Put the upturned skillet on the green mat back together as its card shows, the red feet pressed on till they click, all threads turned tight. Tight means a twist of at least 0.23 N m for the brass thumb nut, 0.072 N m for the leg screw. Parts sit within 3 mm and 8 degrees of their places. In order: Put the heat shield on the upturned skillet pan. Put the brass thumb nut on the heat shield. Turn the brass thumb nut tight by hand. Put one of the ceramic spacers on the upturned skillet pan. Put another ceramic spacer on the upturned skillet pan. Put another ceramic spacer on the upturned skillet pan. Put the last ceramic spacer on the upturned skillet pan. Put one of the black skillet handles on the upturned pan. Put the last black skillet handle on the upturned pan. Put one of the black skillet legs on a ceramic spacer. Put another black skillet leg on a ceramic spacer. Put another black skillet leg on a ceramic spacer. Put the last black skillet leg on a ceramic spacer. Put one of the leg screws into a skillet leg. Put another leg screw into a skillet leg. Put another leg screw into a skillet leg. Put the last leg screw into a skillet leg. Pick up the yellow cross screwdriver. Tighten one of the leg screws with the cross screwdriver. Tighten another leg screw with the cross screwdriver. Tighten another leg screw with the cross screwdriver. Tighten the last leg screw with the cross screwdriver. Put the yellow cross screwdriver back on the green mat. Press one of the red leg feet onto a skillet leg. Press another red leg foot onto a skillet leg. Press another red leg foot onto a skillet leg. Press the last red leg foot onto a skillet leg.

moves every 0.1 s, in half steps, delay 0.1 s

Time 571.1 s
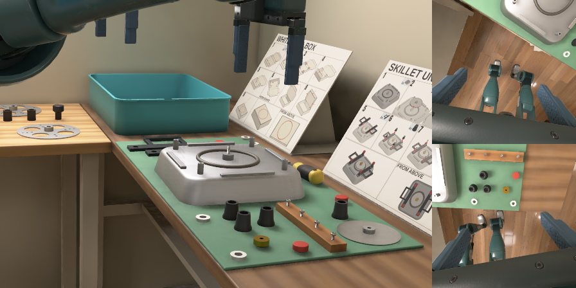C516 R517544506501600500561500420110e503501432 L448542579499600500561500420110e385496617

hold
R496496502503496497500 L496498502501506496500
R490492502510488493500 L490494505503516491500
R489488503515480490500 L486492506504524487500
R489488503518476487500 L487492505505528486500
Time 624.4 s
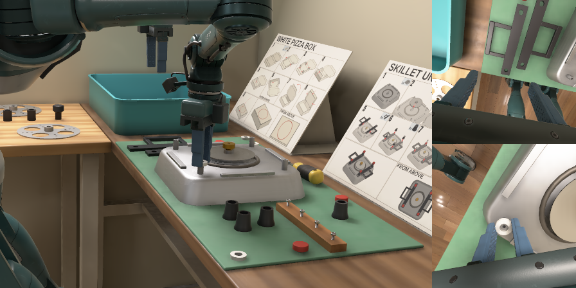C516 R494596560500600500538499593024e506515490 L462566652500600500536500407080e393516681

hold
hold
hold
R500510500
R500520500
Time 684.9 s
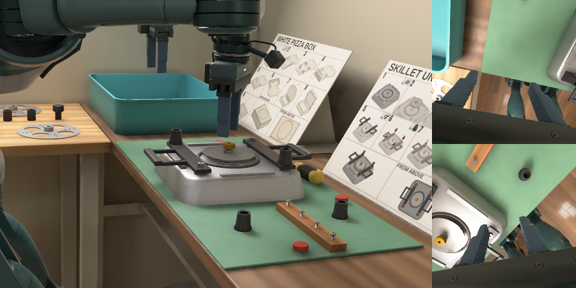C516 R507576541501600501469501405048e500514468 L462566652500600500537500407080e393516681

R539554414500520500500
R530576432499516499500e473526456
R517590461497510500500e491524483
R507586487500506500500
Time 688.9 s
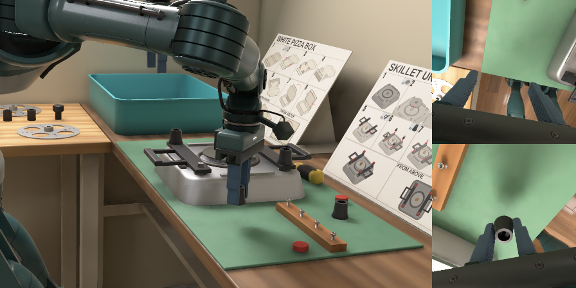C516 R510600531501600501461501408029e497524459 L462566652500600500537500407080e393516681

R452436587500474500500
R452440587500476500500
R455448581500480500500
R460462569500484500500
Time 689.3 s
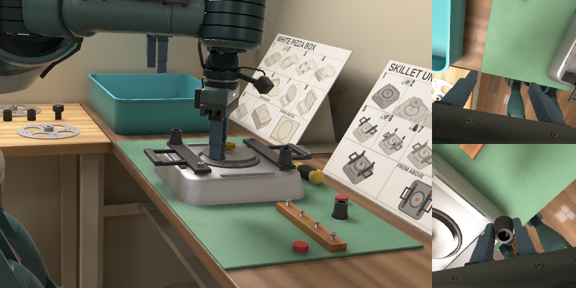C516 R500586549501600500479500402029e503519475 L462566652500600500537500407080e393515681

R473484546501490501500
R487504523
R495510509
hold
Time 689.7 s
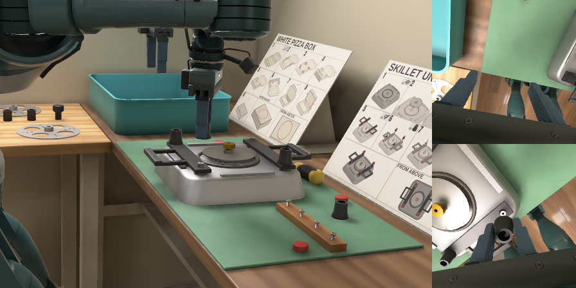C516 R494582560500600500487500401029e506517486 L462566652500600500537500407080e393515681

hold
hold
R501518499e500500503
R500536500
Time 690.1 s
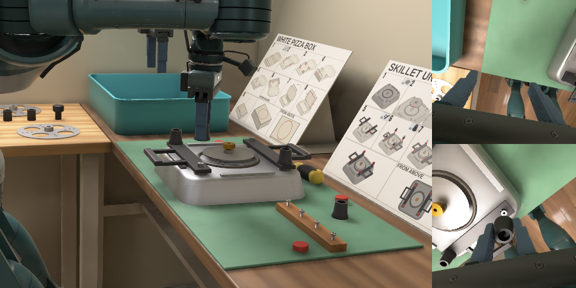C516 R494583560500600500487501401029e506518486 L462566652500600500537500407080e393515681

R501546501
R500546500
R500540500
R500530500
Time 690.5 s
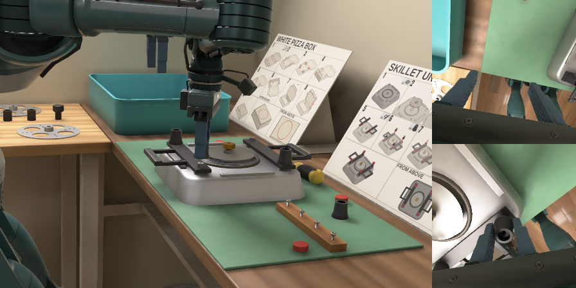C516 R494592560500600500487500401029e506521487 L462566652500600500537500407080e393515681

R500520500
R500512500
R500506500499500499500
hold
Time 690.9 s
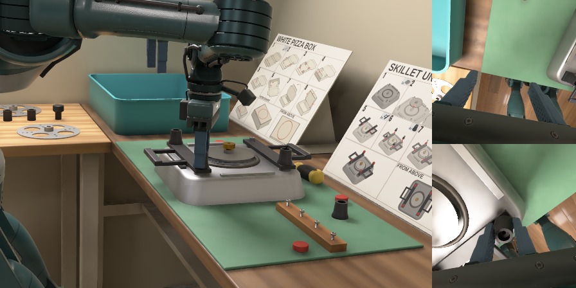C516 R494596560500600500487500401029e506524488 L462566652500600500537500407080e393515681

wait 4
R500502500
hold
hold
R499502499500500500512
hold
R500502500
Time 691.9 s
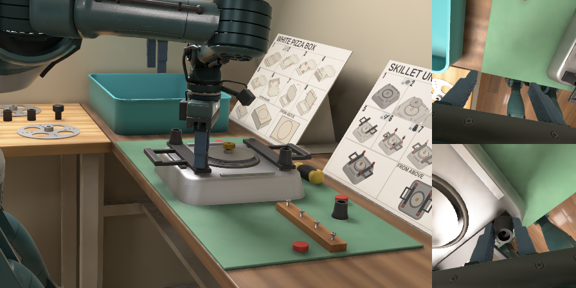C516 R494596560501600500487500401031e506524488 L462566652500600500537500407080e393515681

hold
R500488500
R500464500
R521444495
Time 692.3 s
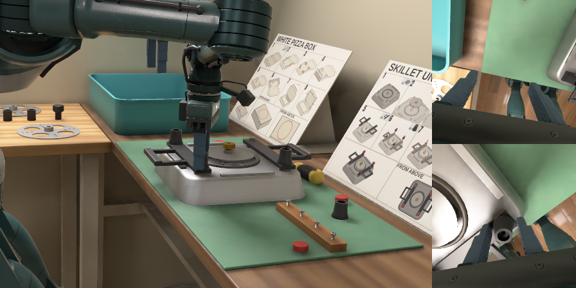C516 R494596560501600500487500401041e506524488 L462566652500600500537500407080e393515681

R553434487500498497500
R586442479501496493507
R608464475501496490500
R619484472498496490500
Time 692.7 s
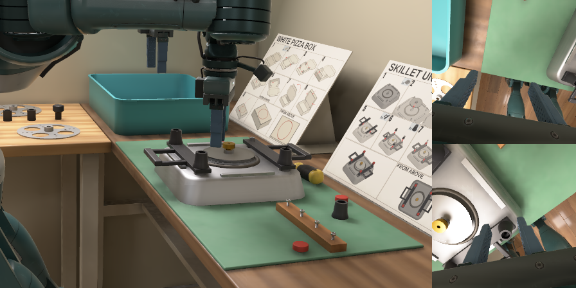C516 R504583558503600500489501401045e505518483 L462566652500600500537500407080e393515681

R622496472497496489500
R621502470498496487500
R621510470500496486500
R619524472500496489500e502510507
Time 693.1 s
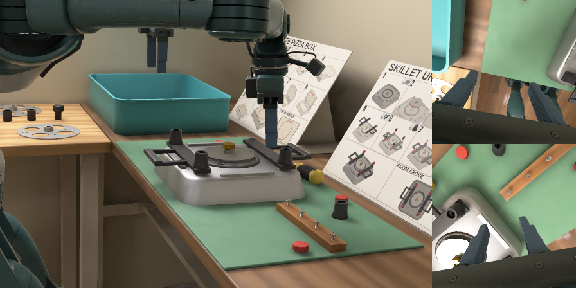C516 R530581551511599499491500400048e504517479 L462566652500600500537500407080e393515681

R615542473500494489500e505518518
R594560481500496489500e504526523
R566576488500498492500
R541572494
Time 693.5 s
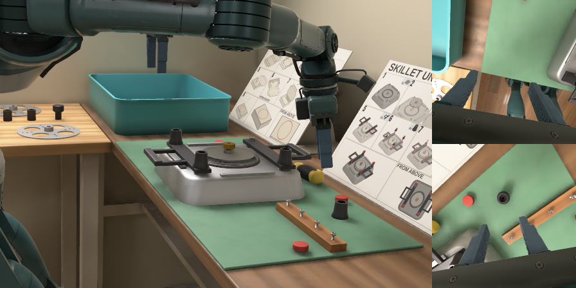C516 R554589546518598500495501400048e505521482 L462567652500600500537500407080e393516681

R520556499
R507536501
R501516501499500499500
hold
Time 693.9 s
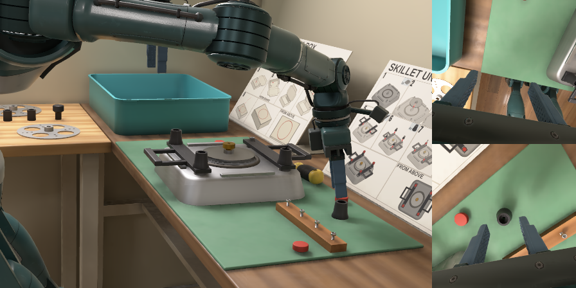C516 R560601545520598500495501400048e505527486 L462566652500600500537500407080e393516681

hold
hold
hold
R503516500
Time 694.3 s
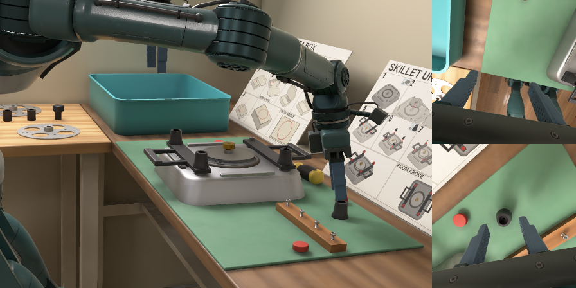C516 R559602545520598499495500400048e505527487 L462566652500600500537500407080e393516681

R506532500
R508542500
R508540500
R507530498
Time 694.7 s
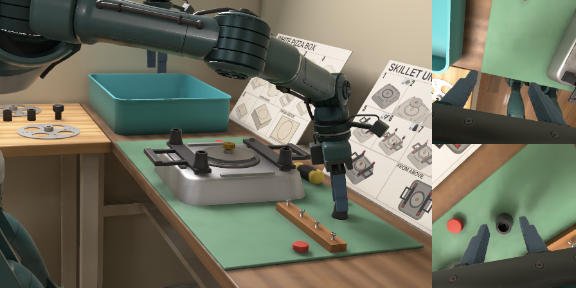C516 R561608545520598499495500400048e505530489 L462566652500600500537500407080e393516681

R503520500
hold
hold
R500500500500500500460
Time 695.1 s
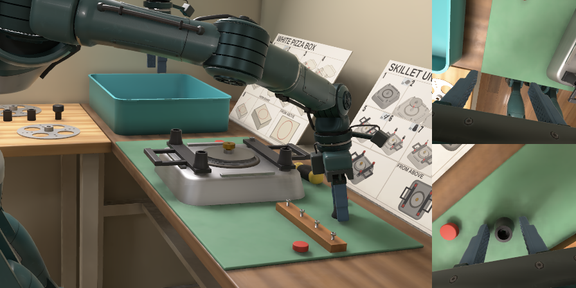C516 R561612545520598499495500400048e505533490 L462566652500600500537500407080e393516681

R501500499500500500460
R500500500500500500460
R500500500500500500464
hold
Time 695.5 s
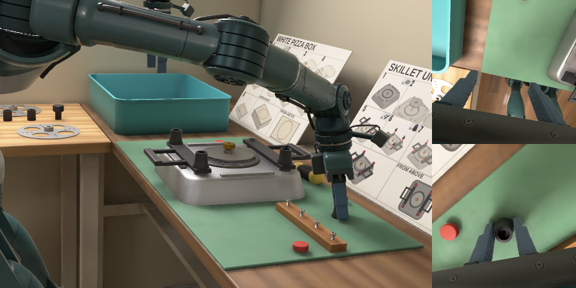C516 R562612545520598499495500400030e505533490 L462566652500600500537500407080e393516681

hold
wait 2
R500476500
R499448501
R493416513500498500500
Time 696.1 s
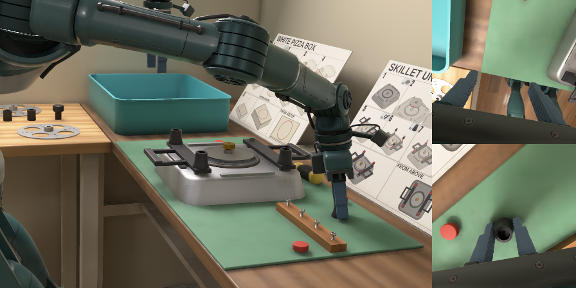C516 R561610545520598499495500400029e505532490 L462566652500600500537500407080e393516681

R483402533500494500500
R468408561500488500500
R453432585500484503500
R446456602500480503500
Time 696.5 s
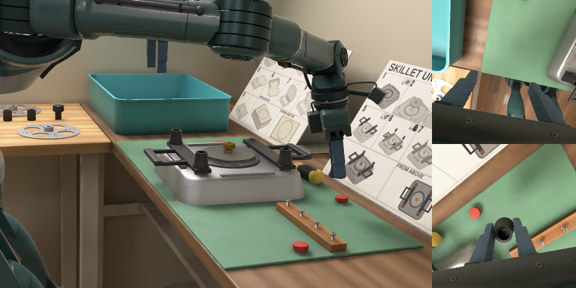C516 R558591552521598500500500400029e506523489 L462566652500600500537500407080e393516681

R443470608500480500500
R441478607500480500500
R440482608500480500500
R440484608500478500500
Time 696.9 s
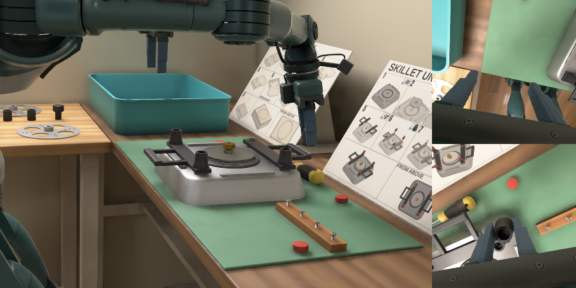C516 R546584574520598503515500401029e506520504 L462566652500600500537500407080e393516681

R440486611501478499500
R440486611503480500500
R440488608500482500500
R444492601500484500500
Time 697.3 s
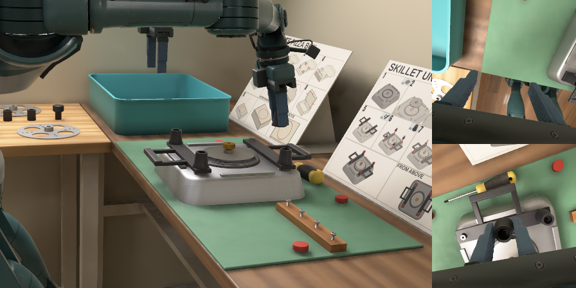C516 R533581598519598506530500405029e502520522 L462566652500600500537500407080e393516681

R452498589501488499500
R468510561501494499500
R483518530
R495514512
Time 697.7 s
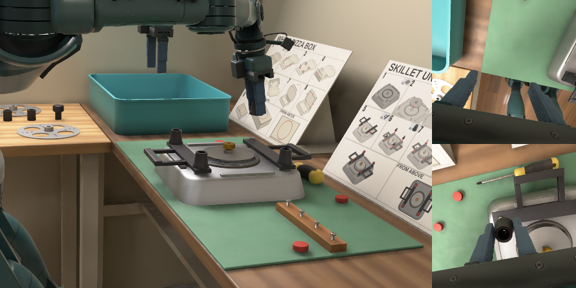C516 R523580617519598507538500408029e494521539 L462566652500600500537500407080e393516681

hold
hold
hold
R501518499
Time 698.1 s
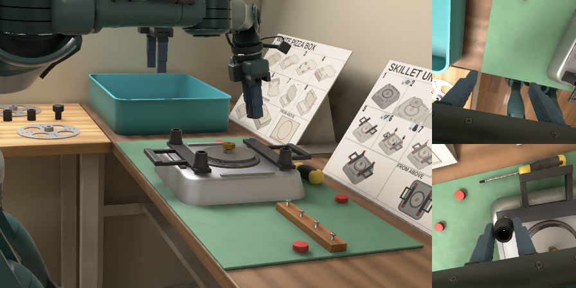C516 R522582618519598508538500408029e493522541 L462566652500600500537500407080e393516681

R501536499
R500546500
R500544500
R500540500
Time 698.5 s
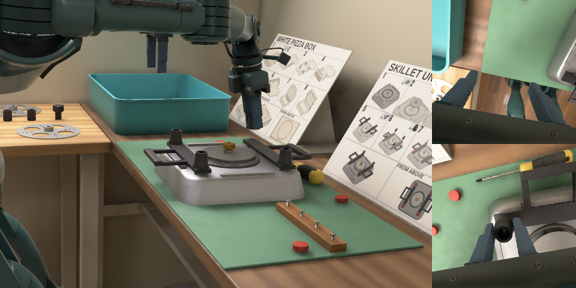C516 R522590618519598508538500408029e492525541 L462566652500600500537500407080e393516681

R500532500
R500522500
R500512500
R500506500
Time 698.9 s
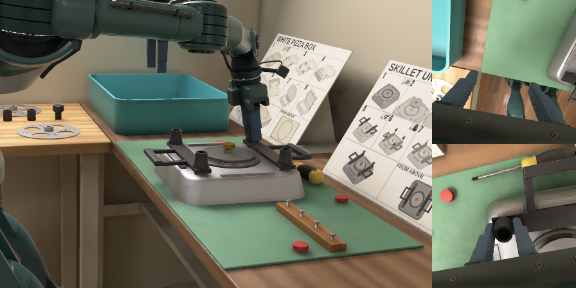C516 R522596618519598508538500408029e492529542 L462566652500600500537500407080e393516681

hold
R500502500500498500500
hold
hold
R500502500500500500512
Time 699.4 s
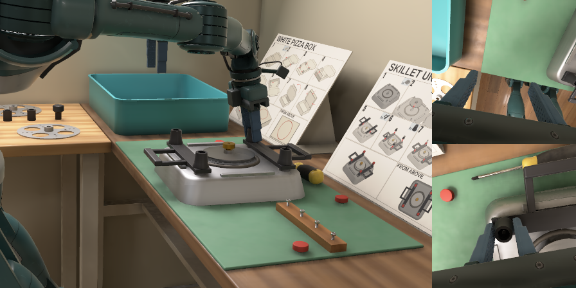C516 R522596618519598508539500408029e491529542 L462566652500600500537500407080e393516681

hold
hold
hold
R500496500
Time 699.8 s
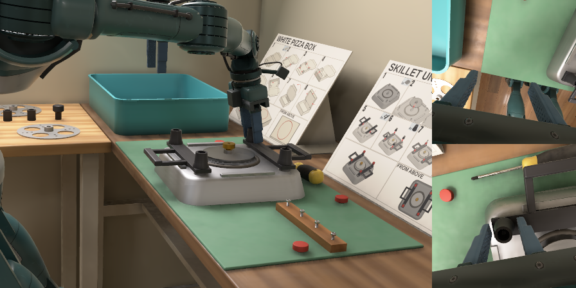C516 R522596618519598508539500408041e491529542 L462566652500600500537500407080e393516681

R500476500
R501452496
R506428476499502501500
R511416450499504504484
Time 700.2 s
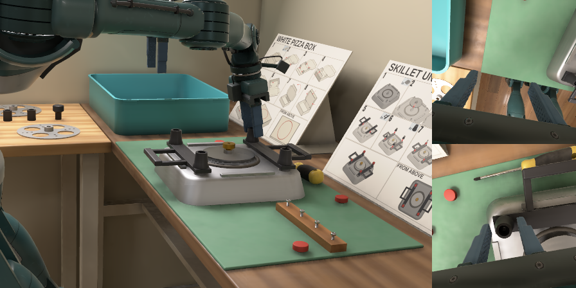C516 R522591618519598508539500408041e493527541 L462566652500600500537500407080e393516681

R517432417499506507500
R522458395497506509500
R524480383496508510500
R524490380496508510500e530486391
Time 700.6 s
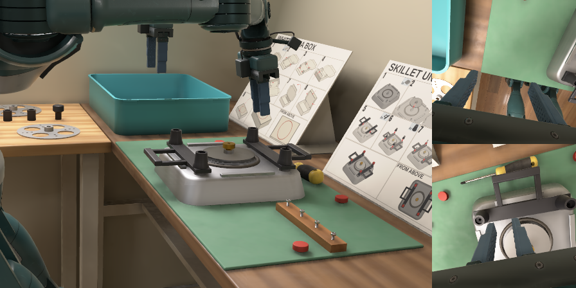C516 R525577602515599506536500407025e501518524 L462566652500600500537500407080e393516681

R524498377498508511500e522486389
R524502377496508510500e513498392
R524508377496508510500e506506399
R524514380496508510500e498506400
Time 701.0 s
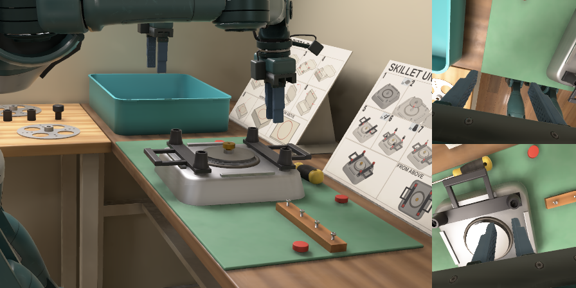C516 R530576576509600504530501405025e506516501 L462566652500600500537500407080e393516681

R523530385496508510500
R519550397496506510500
R513572427496504507500
R508580459
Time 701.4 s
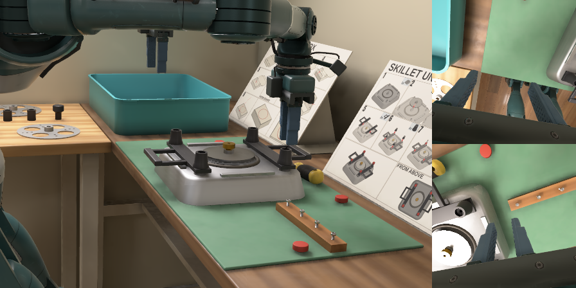C516 R535582552502600502525501403025e505519482 L462566652500600500537500407080e393515681

R504568484
R501544496
R500522500
hold
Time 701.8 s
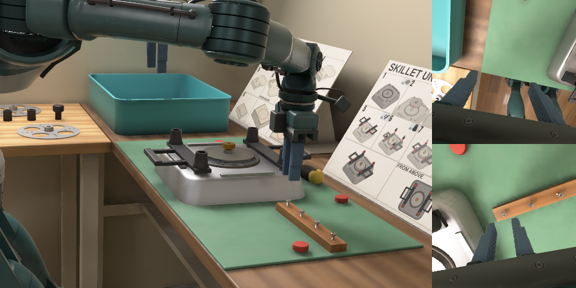C516 R536596546501600501524500403025e504525479 L462566652500600500537500407080e393515681

hold
hold
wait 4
R500516503
R500532503
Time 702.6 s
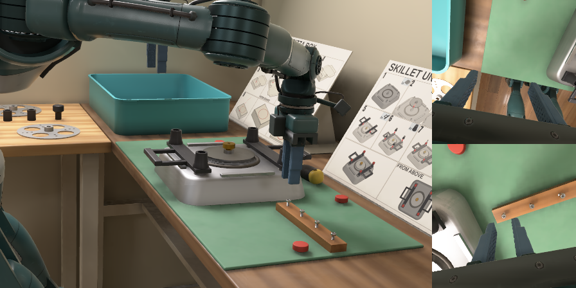C516 R536597546501600500524500403025e504526479 L462566652500600500537500407080e393515681

R500542500
R501540499
R500532500
R500518500500502500500
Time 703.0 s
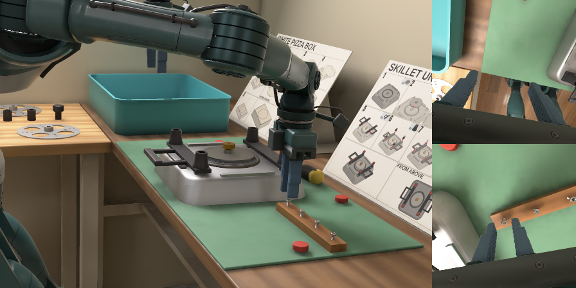C516 R536605547501600500524500403025e504529481 L462566652500600500537500407080e393515681

R500508500
R500502500500500500500
hold
R500500500500500500475
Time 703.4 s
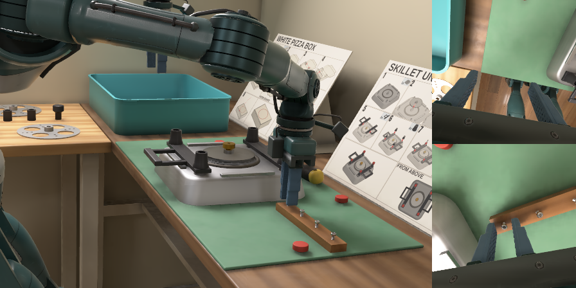C516 R536607547501600500523500403025e504531482 L462566652500600500537500407080e393515681

hold
hold
hold
hold
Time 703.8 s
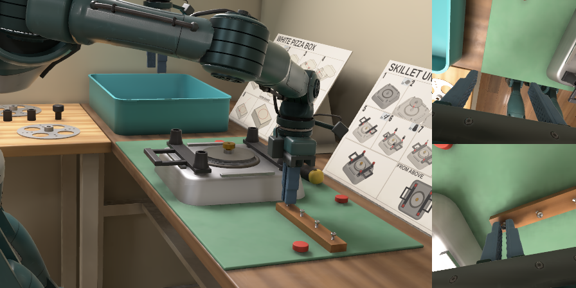C516 R536608547501600500523500403008e504531482 L462566652500600500537500407080e393515681

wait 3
R500478500
R496456504500498500500
R474440525500494500500
R449438548500488500500e506468520
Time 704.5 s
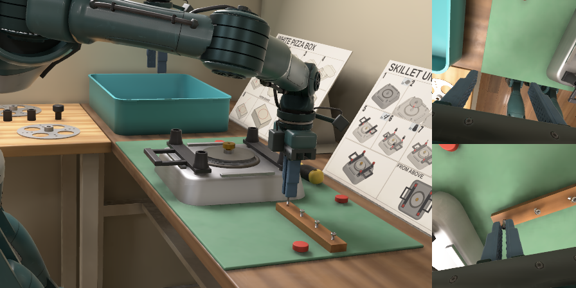C516 R536603547501600500524500403008e504529481 L462566652500600500537500407080e393515681

R433444566500478500500e508466535
R426454573499472501500e507476545
R422462575499470501500e508484556
R421464576500470500500
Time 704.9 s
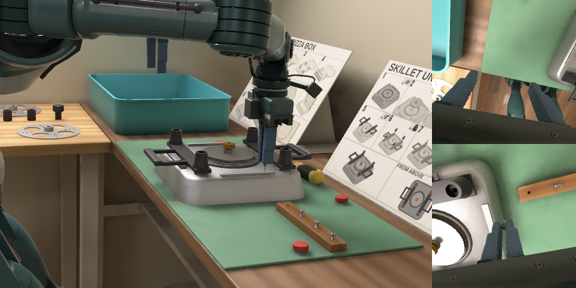C516 R523591560501600500538500407008e506522487 L462567652500600500537500407080e393516681

R421468576500470500500
R422468578501470501500
R422468578501470501500
R419468578500468500500
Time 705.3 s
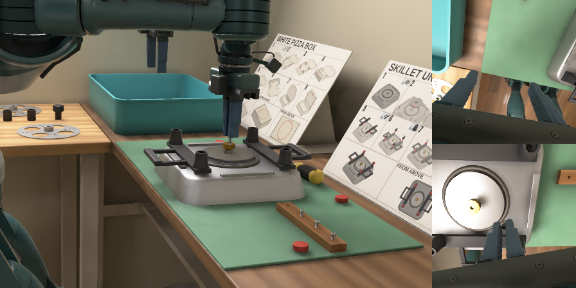C516 R506584577501600500558500418008e506519501 L462566652500600500537500407080e393516681

R419470578500468500500
R422470578500472500500
R429476570500478500500
R437486562501484501500
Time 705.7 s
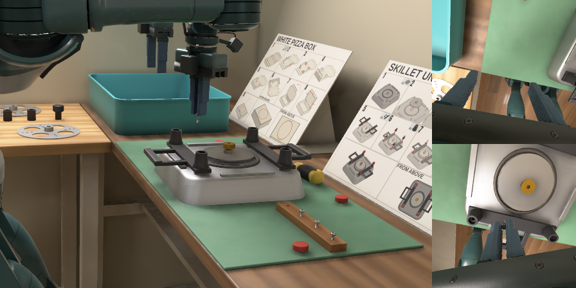C516 R489577593501600500575499434008e503517519 L462566652500600500537500407080e393516681

R456500541501492501500
R479512519
R493514507
R499506501
